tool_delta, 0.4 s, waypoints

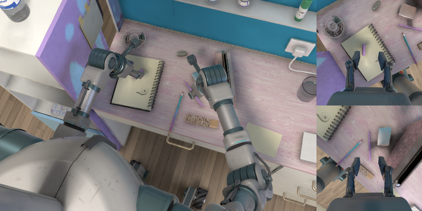R 56 1130 461, -14 97 21, 85 1 52, 50. L -170 1117 546, 32 90 29, 66 1 -75, 50. Base. Camera 1232, -7 94 34, 100 8 0

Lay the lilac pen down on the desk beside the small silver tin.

done
